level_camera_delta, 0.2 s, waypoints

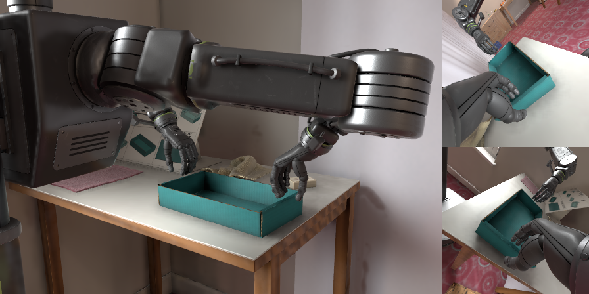R 139 267 797, 1 100 -1, -78 1 63, 32, tips 12 17 104, 18 62 106, 3 62 105, -11 62 102, -23 63 91. L -118 266 1009, -1 100 1, -77 -2 63, 32, tips 12 -17 104, 17 -62 105, 4 -62 105, -11 -62 102, -23 -63 91. Base. Camera 1082, 0 20 98, 100 1 0

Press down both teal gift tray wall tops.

R504507497500500501501t500500500i500500500m500500500r500500500l500500500 L495507504499500499499t500500500i500500500m499500500r500500500l500500500 B500500500
